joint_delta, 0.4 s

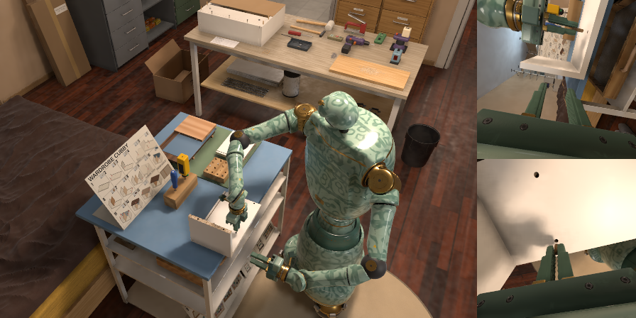R joints 88 22 -93 82 -130 96 93, 544 -95 58, 1 1 -100, -87 -49 -2, 6. L joints 55 40 -81 79 15 38 108, 574 86 73, 49 -87 3, 5 -1 -100, 34. Torso joints 270. Base. Camera 1145 877 1562, -39 -61 -69, -85 53 0

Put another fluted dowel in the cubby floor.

R494499499492499493497494 B500500500
